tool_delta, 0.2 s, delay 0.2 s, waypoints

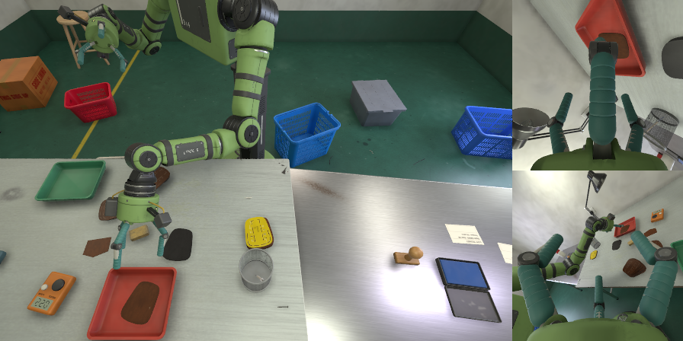R -421 334 642, 32 7 -95, -94 11 -31, 102. L -280 557 175, -13 66 -74, 11 75 65, 99. Camera 681, 0 80 60, 100 0 0

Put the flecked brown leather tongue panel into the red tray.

R500500500500500500500 L499499429486500500503
